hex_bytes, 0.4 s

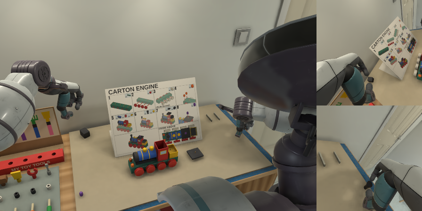R 431 798 952, 4 100 4, 66 -6 75, 18, tips 24 31 133, 25 85 135, 9 55 92. L -316 572 785, 6 100 -2, -24 0 -97, 15, tips 24 -34 133, 26 -83 135, 9 -54 92. Base. Camera 822, 1 56 83, 100 -2 0

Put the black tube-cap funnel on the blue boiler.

8397FB85F800800800D93800800800800800800800800800800800800800800800E06800800800800800800800800800800800800
